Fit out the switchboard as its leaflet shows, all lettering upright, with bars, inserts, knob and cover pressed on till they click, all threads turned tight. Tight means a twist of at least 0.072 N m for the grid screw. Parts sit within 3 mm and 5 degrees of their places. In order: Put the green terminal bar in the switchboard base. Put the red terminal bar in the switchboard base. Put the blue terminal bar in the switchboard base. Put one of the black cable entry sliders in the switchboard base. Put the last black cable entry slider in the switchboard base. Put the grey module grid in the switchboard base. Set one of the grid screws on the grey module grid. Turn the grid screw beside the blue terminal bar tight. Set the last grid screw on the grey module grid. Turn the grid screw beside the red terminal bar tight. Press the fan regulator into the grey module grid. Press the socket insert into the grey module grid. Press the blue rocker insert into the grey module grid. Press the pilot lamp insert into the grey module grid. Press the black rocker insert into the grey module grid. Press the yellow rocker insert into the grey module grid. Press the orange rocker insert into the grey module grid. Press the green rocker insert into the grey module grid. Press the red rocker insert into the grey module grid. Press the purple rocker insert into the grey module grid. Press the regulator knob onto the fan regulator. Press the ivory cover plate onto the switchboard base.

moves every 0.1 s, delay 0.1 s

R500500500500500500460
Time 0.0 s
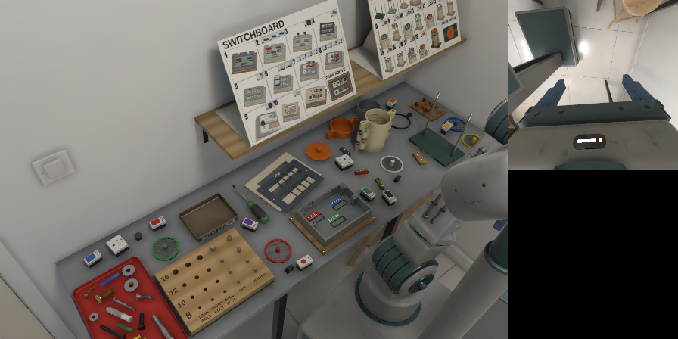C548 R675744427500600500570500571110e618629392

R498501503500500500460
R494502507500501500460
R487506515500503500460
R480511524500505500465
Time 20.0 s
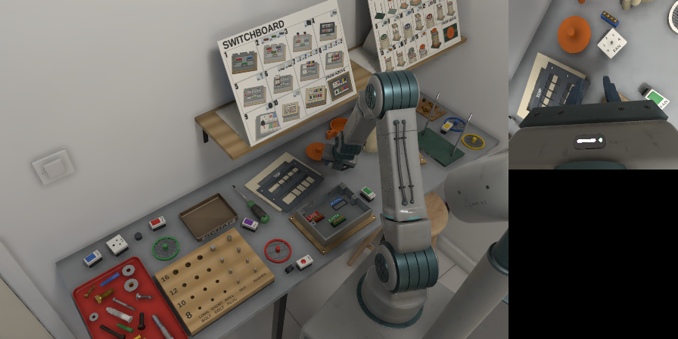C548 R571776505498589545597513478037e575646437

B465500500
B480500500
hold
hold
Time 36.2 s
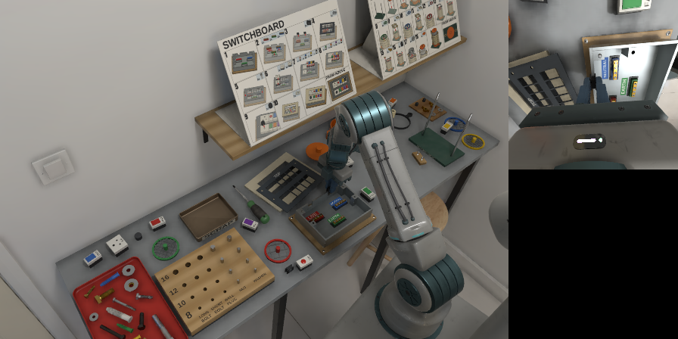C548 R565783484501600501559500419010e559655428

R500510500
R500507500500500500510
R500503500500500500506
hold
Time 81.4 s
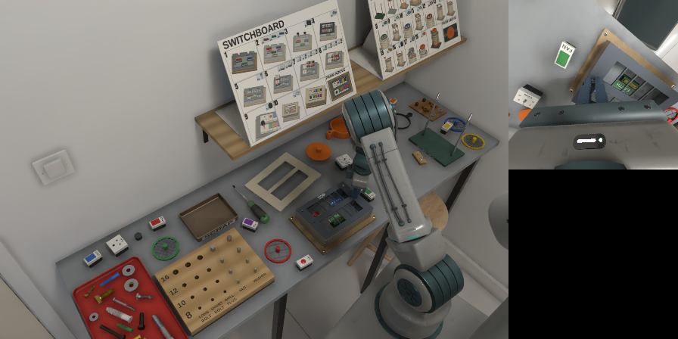C548 R585781476499600500462499408007e560653428

R501502500499555499500
R501502499499546499500
R501502499500534500500e484510499
R501502499500518500500
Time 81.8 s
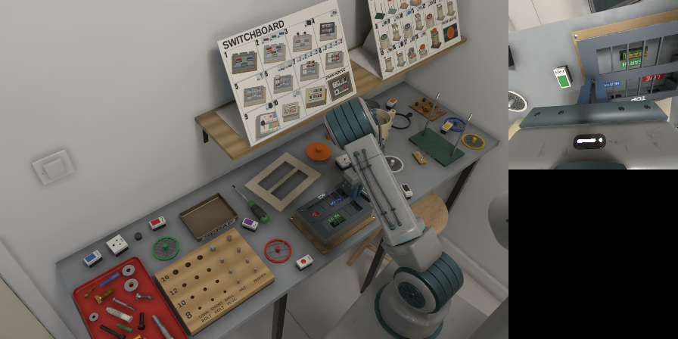C548 R585781477500600500411500454007e552658427

hold
hold
R501502499499489500510
R501502499499476500509
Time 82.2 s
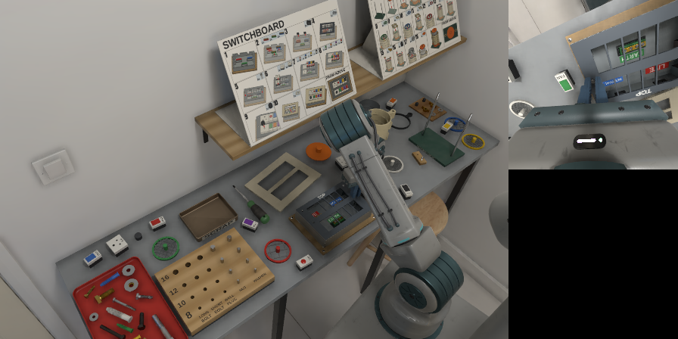C548 R585781477499600501407500463007e549659426

R501502499500460500500
R500500499500449500500
R500499499500444500500
R500500500501443500500
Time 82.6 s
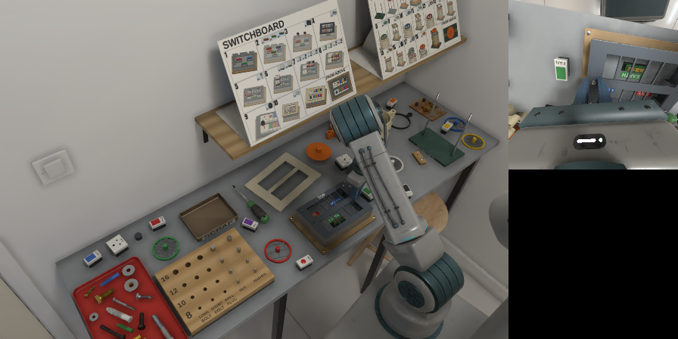C548 R585782476500600499442499418016e555657427

R500500501501443500500
R500500500500443500500
R499499500500443500500
R500499500500443501500
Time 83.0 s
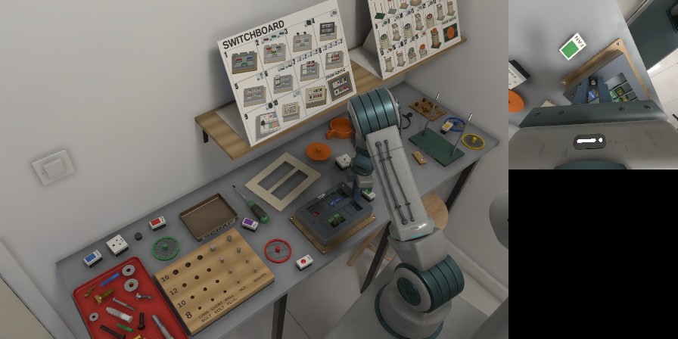C548 R585782476500600500518500402016e563653428

R500499500501443501500
R500500500501443500500
R500500500501443500500
R500500500500444500500
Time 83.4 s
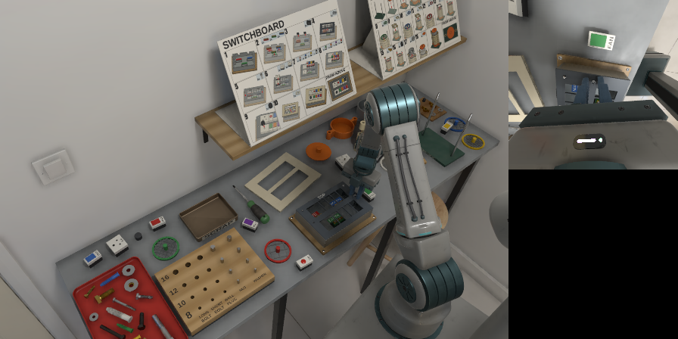C548 R585782476500600500583500444016e573649429

R501500500500444500500
R500500500500443500500
R500499500500443500500
R500499500501444500500
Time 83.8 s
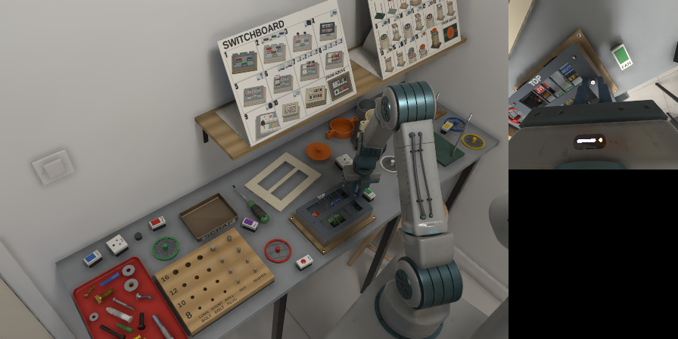C548 R585782476500600500598500520016e581648430

R500500500501444500500
R500500500500443500500
R500500500500443500500
R500500500500444500500
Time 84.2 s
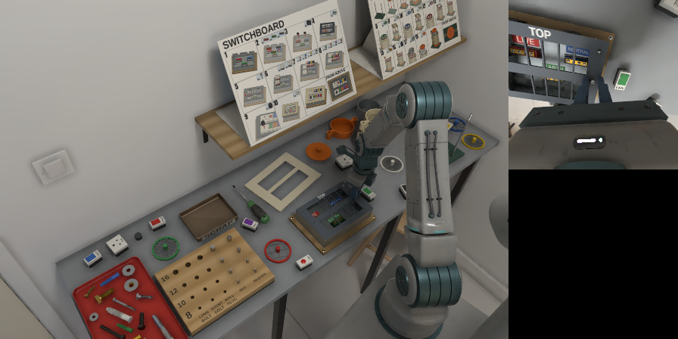C548 R585782477500600500554500584016e590648431

R500500499501444500500
R500500500501443500500
R500500500500443500500
R500500501500444500500
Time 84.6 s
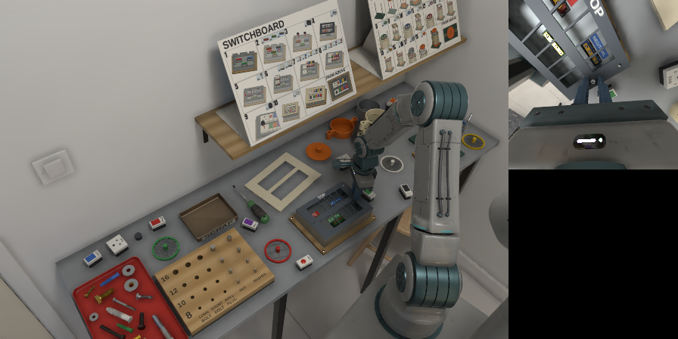C548 R585782476500600500478500598016e598648431

R500499500500444500500
R500500500501443501500
R501500500500443501500
R501500500500444500500
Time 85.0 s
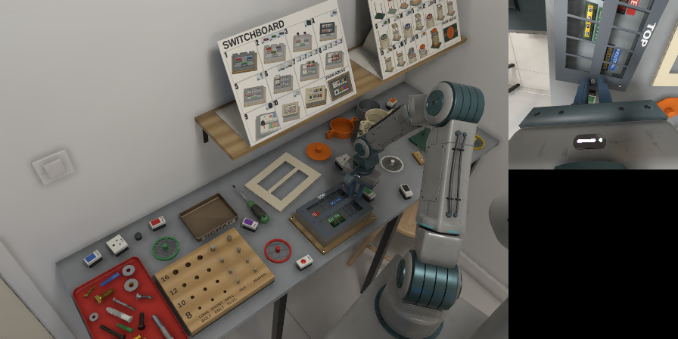C548 R585782476500600500415500552016e607650432

R500499500501444500500
R499500499501445500500
R500500500500454500500
R500500501500468500484
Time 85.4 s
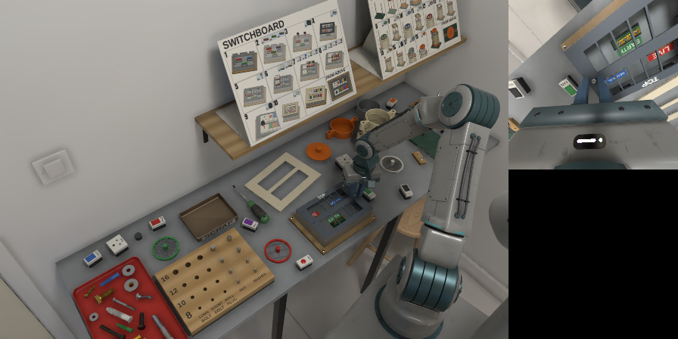C548 R585782476500600500402500478016e617653433

R500500500500493500500
R502500500500516500500
R501500500500538500500
R501500500500551500500
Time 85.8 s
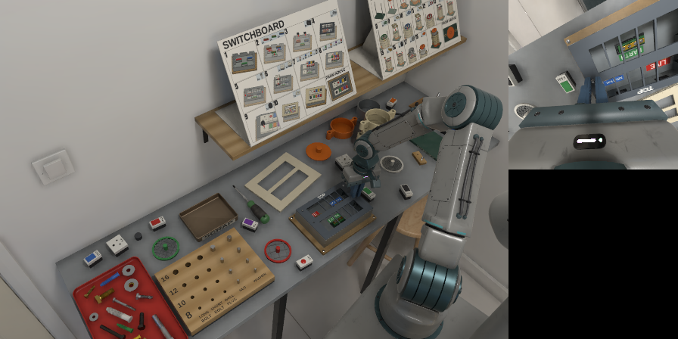C548 R585782476499600500403499475007e619654433

R501500500499557500500
R501500500499558500500
R500500500499557499500
R500500500500557499500
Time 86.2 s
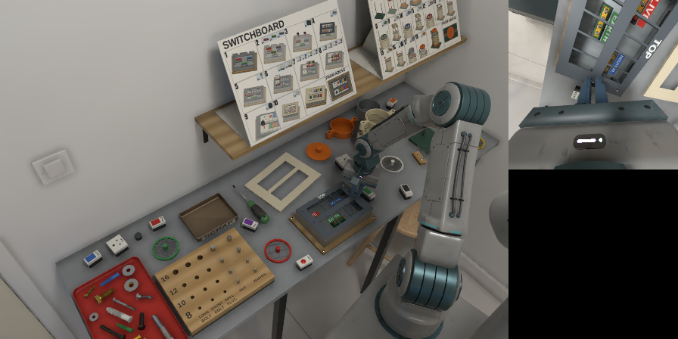C548 R585782476499600500414499551007e611651432

R500500500500557499500
R500500500500557500500
R500500500499557500500
R500501500499557500500
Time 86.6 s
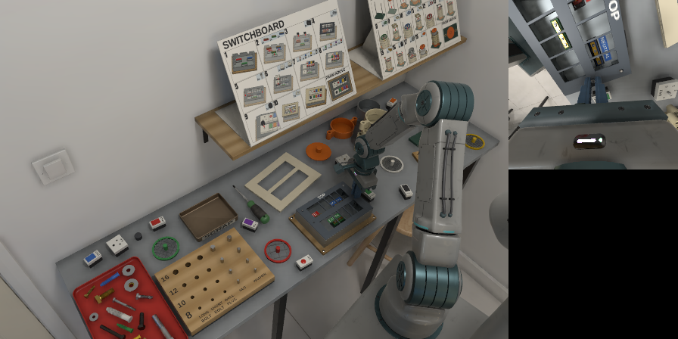C548 R585782476500600500476500597007e601649432

R500501500499556500500
R499501501500556500500
R499501501500557500500
R500501501499557500500
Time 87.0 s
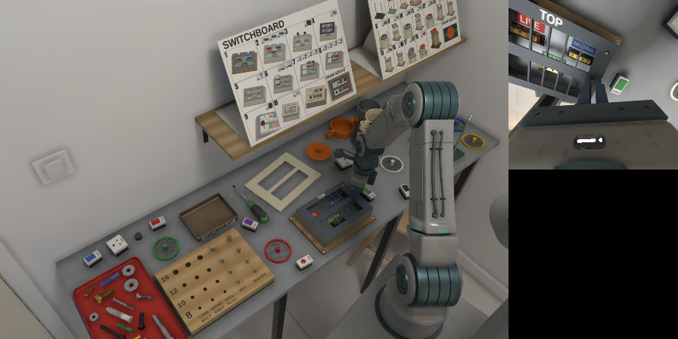C548 R585782476500600500552500585007e593648431

R500501501499557500500
R500501501500556500500
R500501502500556499500
R500501502500557500500
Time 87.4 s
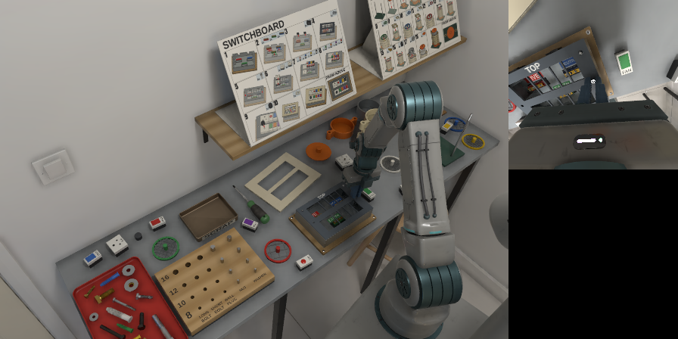C548 R585781476499600500597501522007e585648430

R500501502500557500500
R500501501500557500500
R501501501500556499500
R501501501499557499500
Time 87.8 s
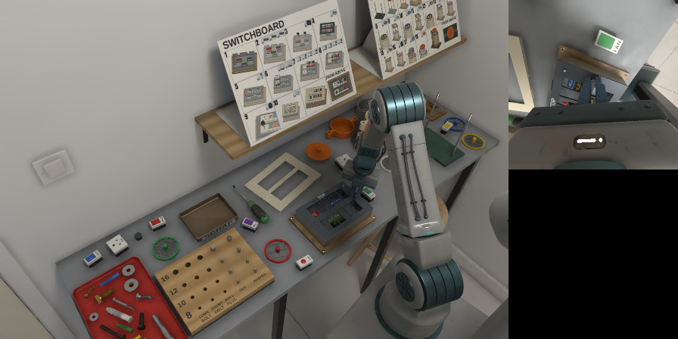C548 R585781476499600500584500446007e576649429

R501501501499557500500
R501501501500557500500
R501501501500556499500
R501502500499556499500
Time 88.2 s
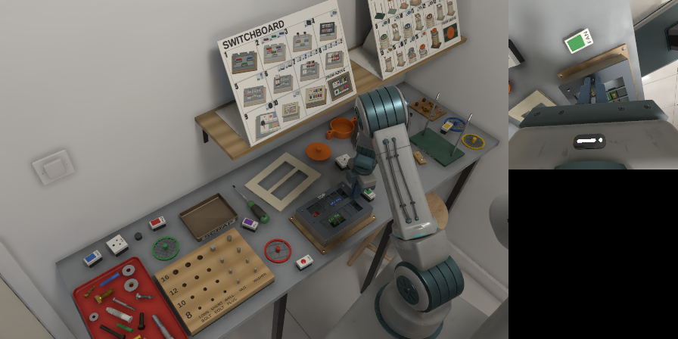C548 R585781476499600500520500402007e567651429

R501502500499557499500
R501502500499557499500
R501502500499557499500
R501502500500555499500
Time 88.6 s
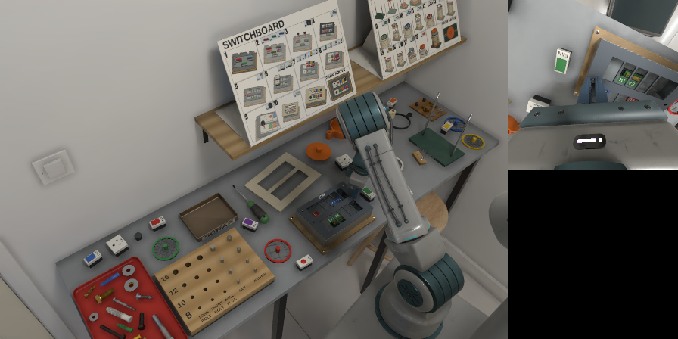C548 R585781477500600500444499417007e558655427

R501502499500546500500e480513498
R501502499500534500500
R501502499499518500500
hold
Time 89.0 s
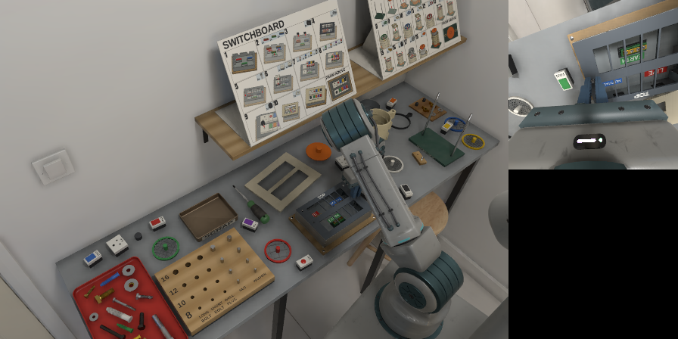C548 R585781477499600501408500462007e550659426

hold
hold
R501502499500489500510
R501503499500476500509
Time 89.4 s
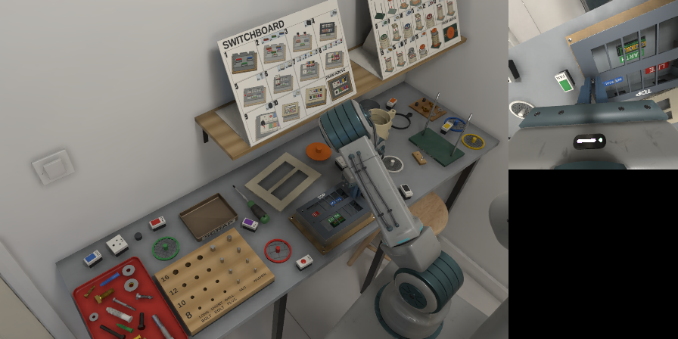C548 R585781477499600500407499463010e549660426

R501502499500460500500
R500501499500449500500
R500500500500444500500
R500500500500443500500
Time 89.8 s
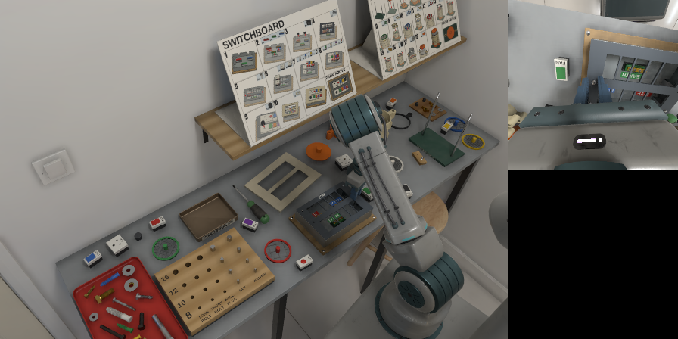C548 R585782476500600500442500418016e554657427

R500500501501443500500
R500500500501443501500
R500500500500443501500
R500500500500443500500
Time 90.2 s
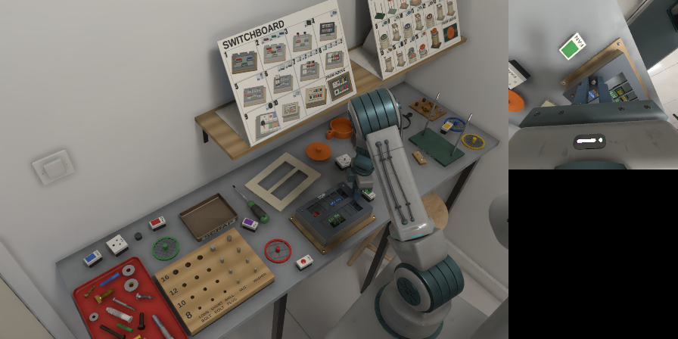C548 R585782476499600500518500402016e563653428

R500500500501443500500
R500500499501443500500
R500500500500443500500
R500500500500443500500
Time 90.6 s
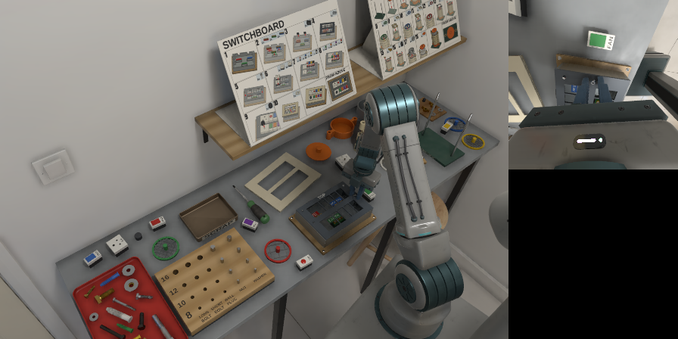C548 R585782476500600500583500444016e573650429

R500499501500444500500
R500499500501444500500
R500500500501443500500
R500500500500443500500
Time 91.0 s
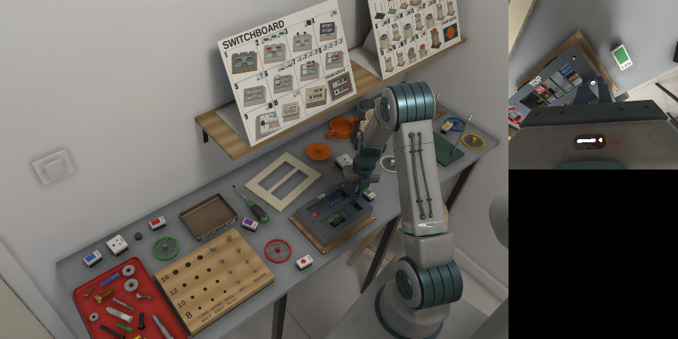C548 R585782476500600500598500520016e581648430

R500500500500444500500
R500500500500444500500
R500500499500443500500
R500500500500443500500
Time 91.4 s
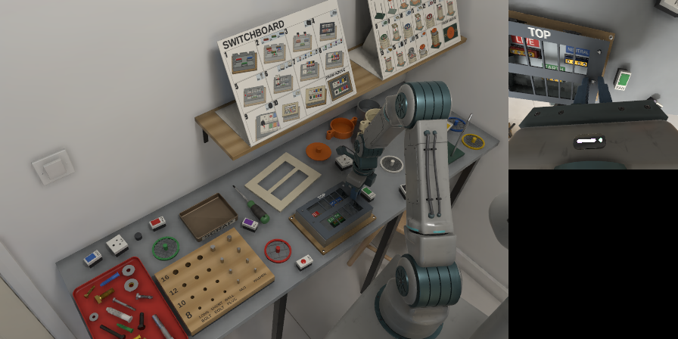C548 R585782476500600500555500584016e589648431

R500500501501443501500
R500500500501444501500
R501499500500444500500
R500499500500444500500
